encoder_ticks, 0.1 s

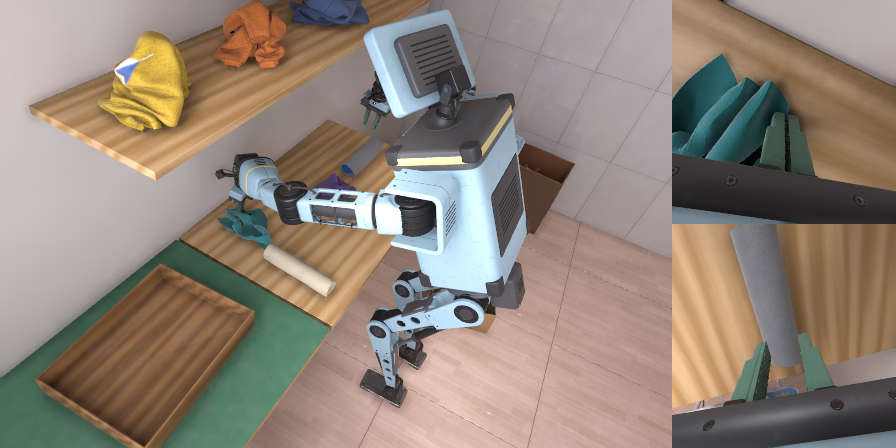R joints 88 66 -56 114 -103 96 133, 477 -358 178, 14 0 -99, 99 1 14, 30. L joints 100 16 -87 47 72 -71 45, 682 195 15, 16 5 -99, 19 -98 -2, 2. Torso joints 398. Base. Camera -139 1115 1149, 31 -65 -69, -85 -51 10
3054,2800,1415,3349,877,3136,3559,30,3187,2232,1056,2581,2862,1242,2556,2,398,0,0,2048

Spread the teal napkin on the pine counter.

3054,2799,1415,3348,877,3136,3559,30,3186,2232,1056,2581,2861,1243,2556,5,398,0,0,2048
